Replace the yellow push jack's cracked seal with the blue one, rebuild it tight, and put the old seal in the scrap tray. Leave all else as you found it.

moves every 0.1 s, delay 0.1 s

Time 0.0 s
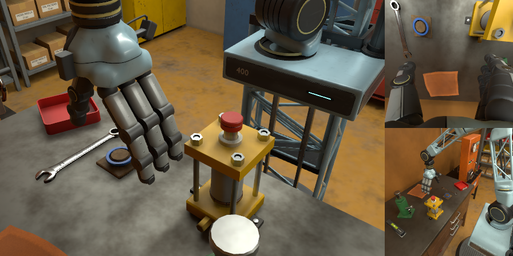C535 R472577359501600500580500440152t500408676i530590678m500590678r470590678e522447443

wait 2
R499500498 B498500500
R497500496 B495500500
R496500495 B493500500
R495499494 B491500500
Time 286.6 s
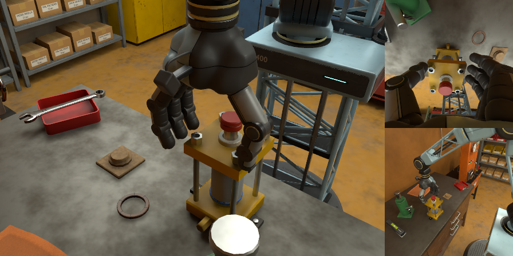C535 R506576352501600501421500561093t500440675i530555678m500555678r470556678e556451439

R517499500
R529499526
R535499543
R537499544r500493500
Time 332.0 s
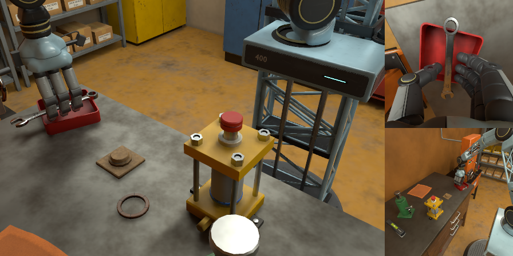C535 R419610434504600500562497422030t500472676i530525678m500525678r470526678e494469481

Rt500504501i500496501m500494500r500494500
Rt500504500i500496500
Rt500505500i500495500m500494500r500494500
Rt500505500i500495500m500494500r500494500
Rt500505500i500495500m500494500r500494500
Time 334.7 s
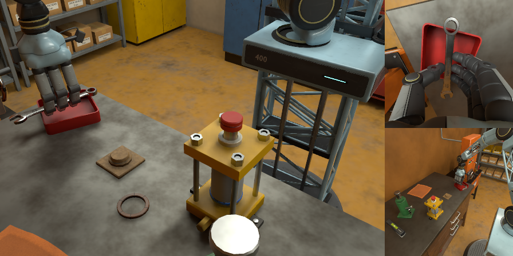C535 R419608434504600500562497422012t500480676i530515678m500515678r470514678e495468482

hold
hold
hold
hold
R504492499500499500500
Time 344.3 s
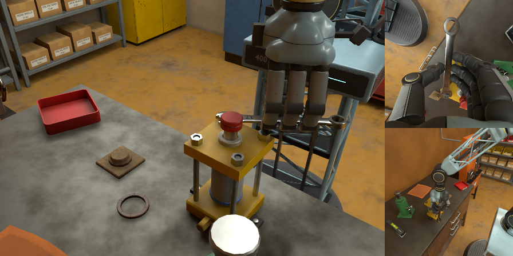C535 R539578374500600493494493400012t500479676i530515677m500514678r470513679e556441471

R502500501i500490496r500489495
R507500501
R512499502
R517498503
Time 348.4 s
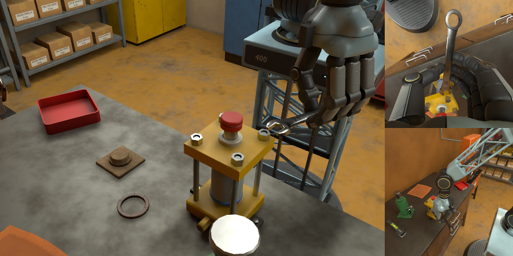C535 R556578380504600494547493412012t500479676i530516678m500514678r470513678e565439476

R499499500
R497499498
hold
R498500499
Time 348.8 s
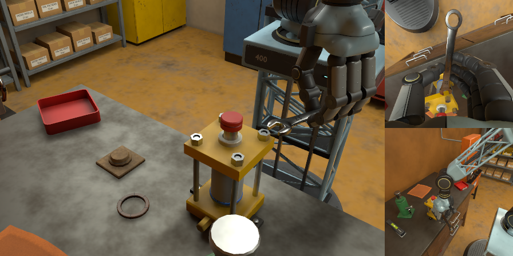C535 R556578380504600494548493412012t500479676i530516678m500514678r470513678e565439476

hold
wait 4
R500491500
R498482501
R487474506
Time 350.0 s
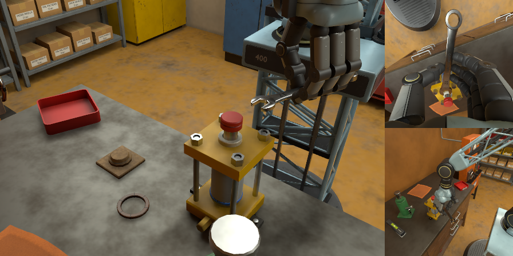C535 R546568384504600494548492412012t500479676i530516678m500514678r470513678e573438482

R447505523
R448508523
R448510523
R448511522
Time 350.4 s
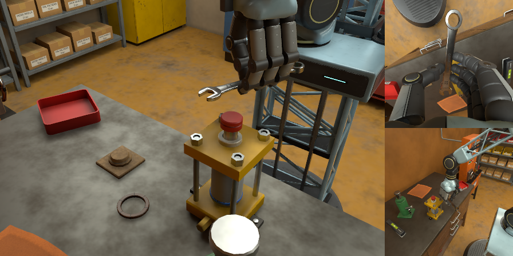C535 R525569393505600494548492412012t500479676i530516678m500514678r470513678e570438482

R448512522
R448512522
R449513522e467505500
R449514522e465506501
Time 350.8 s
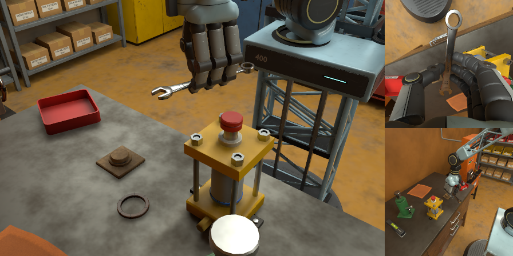C535 R504574402505600494548492412012t500479676i530516678m500514678r470513678e560439481

R446515523
R446516524
R449515522
R451515522
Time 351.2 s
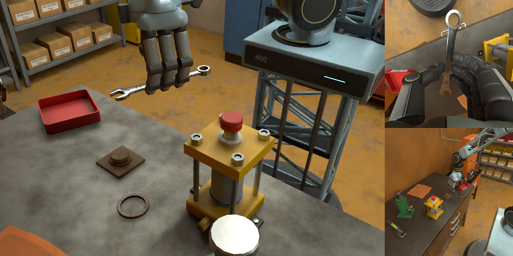C535 R482580411505600494548492412012t500479676i530516678m500514678r470513678e545442481

R449516521501500501500
R449516521
R450516521
R450516522
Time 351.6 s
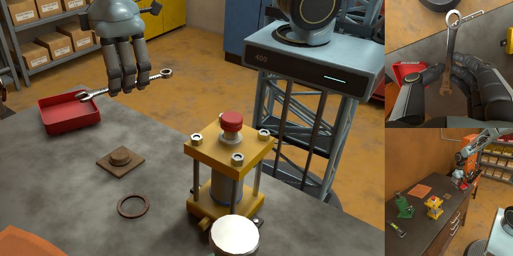C535 R462587419505600495548493412012t500479676i530516678m500514678r470513678e529447482

R450517522
R450517521
R451517521
R454516520
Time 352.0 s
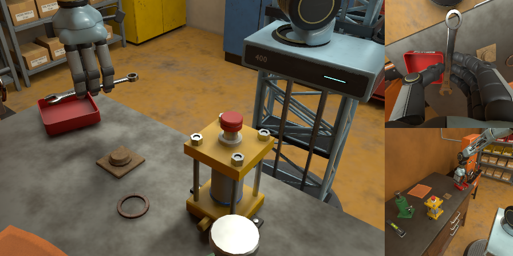C535 R441594428505600494548493412012t500479676i530516678m500514678r470513678e514455484

R459515518
R470513513
R480511508
R490509504
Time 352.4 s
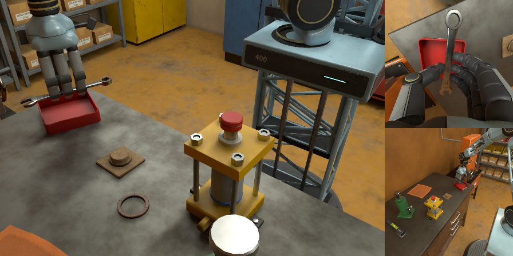C535 R424601436505600494548492412012t500479676i530516678m500514678r470513678e502462486

R495507502
R498508501
R499508500500500501500
R500509500e495504502
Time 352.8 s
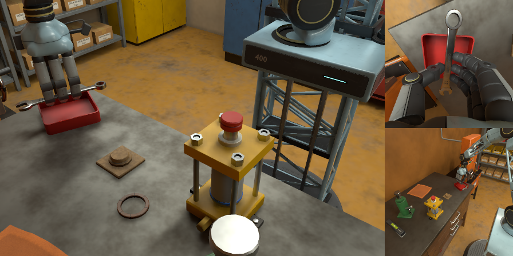C535 R421604437505600494548493412012t500479676i530516678m500514678r470513678e498465486

R501508500
R500508500
R500508499
R500507499
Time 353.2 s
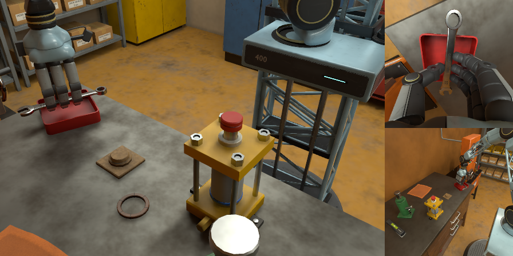C535 R421608437504600494548493412012t500479676i530516678m500514678r470513678e496466486

R500504500
hold
R501500500
hold
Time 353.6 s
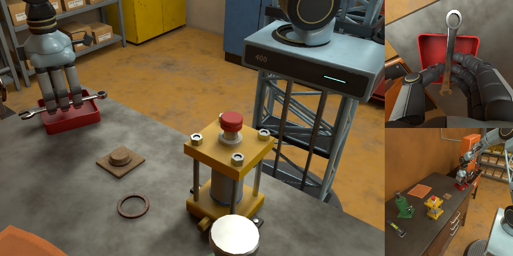C535 R421610437504600494548493412012t500479676i530516678m500514678r470513678e495467486

hold
R500500500t500519492i500491496m500490496r500491496
Rt500506498i500497499m500496499r500497499
Rt500499500i500501500m500501500r500501500
hold
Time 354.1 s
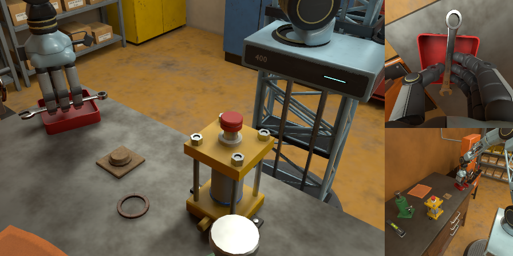C535 R421610437504600494548493412013t500478676i530516678m500515679r470514678e495467486

Ri500501500m500501500r500501500
Rt500500499
Rt500498500i500503500m500503500r500503500
Rt500493499i500507499m500509499r500509499
Rt500492500i500507500m500510500r500510500
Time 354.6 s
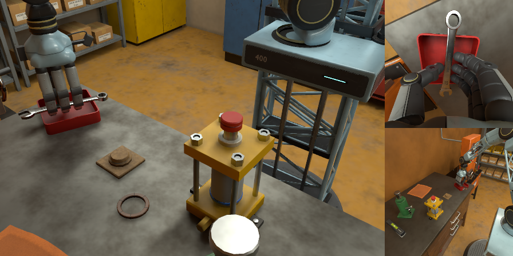C535 R421610437504600494548493412019t500476676i530519678m500518679r470516678e495467486

Rt500495500m500507500
Rt500499500
Rt500502500
hold
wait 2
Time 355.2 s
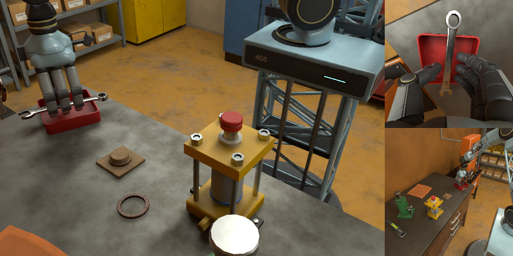C535 R421610437504600494548493412031t500472676i530525678m500526678r470525678e495467486

hold
R500499500
R500495500
R500492500
R500492500
R500496500
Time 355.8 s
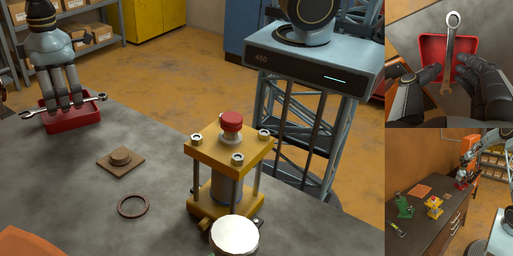C535 R421608437504600494548493412031t500472676i530525678m500526678r470525678e496467486

R500498500
hold
hold
hold
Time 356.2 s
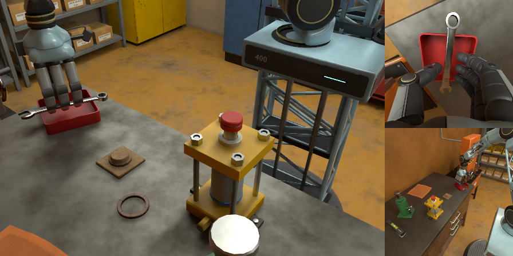C535 R421607437504600494548493412031t500472676i530525678m500526678r470525678e497466486

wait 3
R502502501502502501500
R503505502503504502500
R503507501503503501500
R501507501502502501500
R500506500
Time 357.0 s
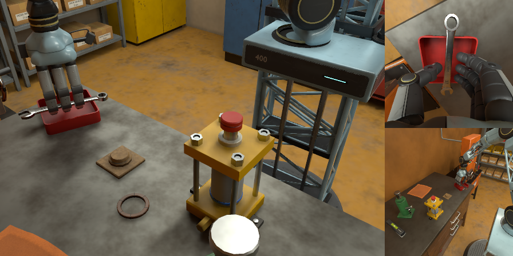C535 R422609437502600497545496411031t500472676i530525678m500526678r470525678e497466484

R501504499
hold
hold
Rt500501500i500498500m500497500r500498500
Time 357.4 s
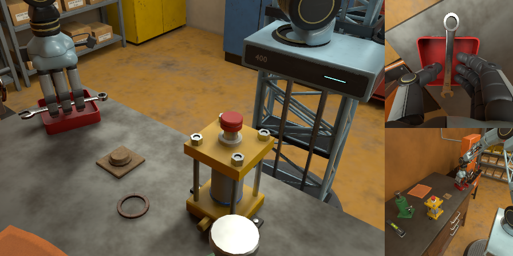C535 R422611437502600498544498410031t500472676i530525678m500526678r470525678e497466483

R500500500t500505500i500494500m500494500r500495500
hold
Rt500505500i500494500m500494500r500495500
Rt500505500i500494500m500494500r500495500
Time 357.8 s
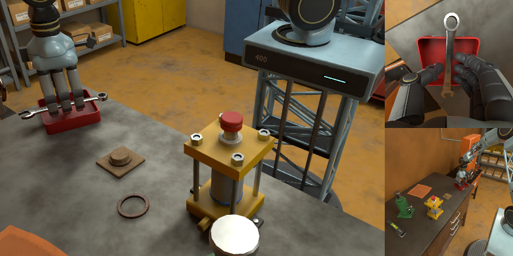C535 R422611437502600498544498410022t500476676i530520678m500521678r470521678e497466483

Rt500505500i500494500m500494500r500495500
Rt500505500i500494500m500494500r500495500
Rt500499500i500500499m500499499r500495500
Rt500509497i500495498m500495498r500496499
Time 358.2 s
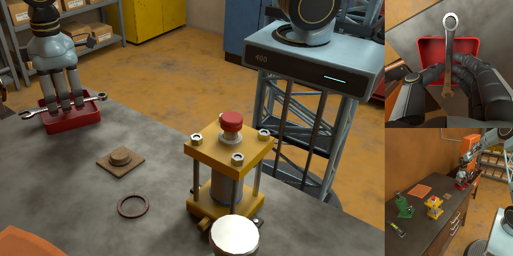C535 R422611437502600498544498410015t500478677i530515679m500516679r470517679e497466483

Rt500518492i500491496m500491496r500492496
Rt500525488i500487495m500487495r500489495
Rt500524489
Ri500486495m500487495r500488495
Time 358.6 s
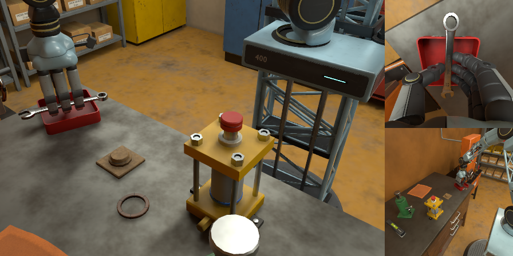C535 R422611437502600498544498410012t500480675i530515678m500515678r470516678e497466483

hold
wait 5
R500498500
R500496500
R500494500
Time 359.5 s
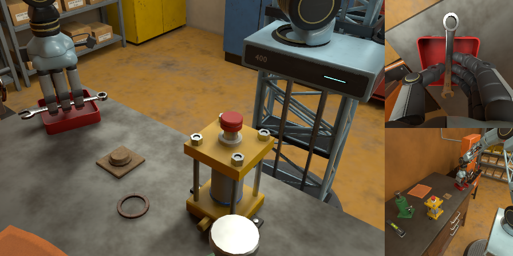C535 R422611437502600498544498410012t500480675i530515678m500515678r470516678e497466483

R501492500
R500491500
R500490500
R500493500
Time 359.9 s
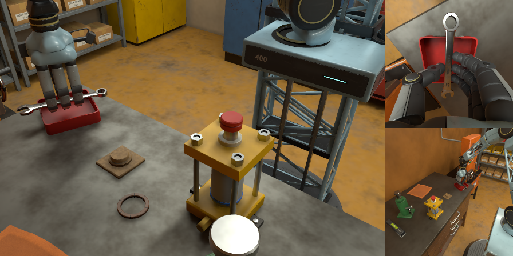C535 R422608437502600498544498410012t500480675i530515678m500515678r470516678e498465483

hold
hold
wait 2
R503491499
R509484497
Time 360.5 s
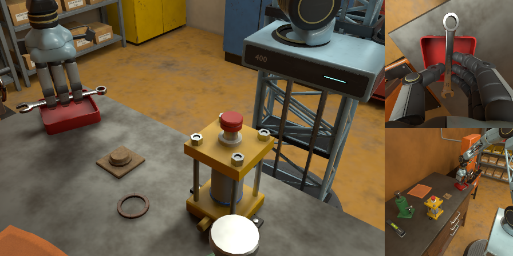C535 R422606437502600498544498410012t500480675i530515678m500515678r470516678e499465483

R523480490
R537482484
R548483479499500499500
R552483478
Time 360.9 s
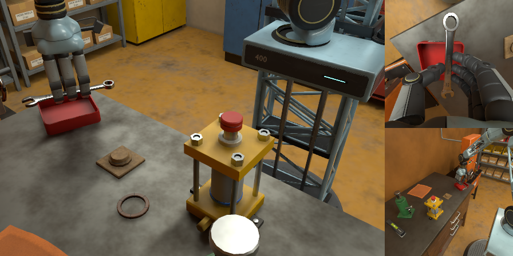C535 R430600434502600498544498410012t500480675i530515678m500515678r470516678e507459483

R553483478
R554484477
R554484477
R553484478499499499500
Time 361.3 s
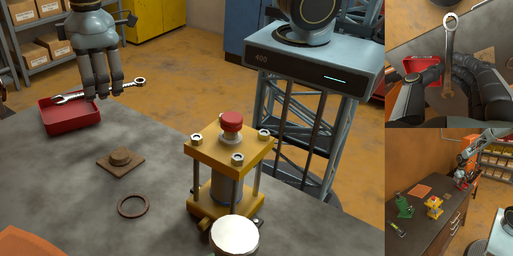C535 R452593425502600497544497410012t500480675i530515678m500515678r470516678e522450480

R553484477
R554484477
R554485476
R554485477
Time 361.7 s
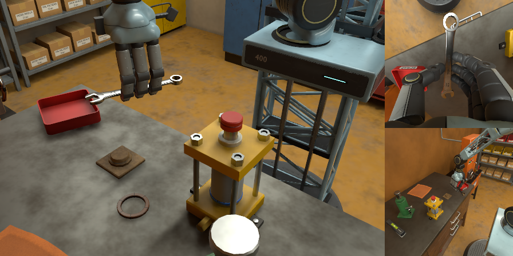C535 R474587416502600497545496411012t500480675i530515678m500515678r470516678e538444479

R554486477
R554486478499500499500
R554487477
R554487477
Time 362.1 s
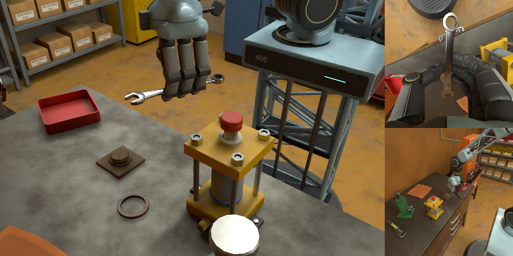C535 R496581406502600496545496411012t500480675i530515678m500515678r470516678e553441479

R554488476499499498500
R554489476
R555490477
R555491476
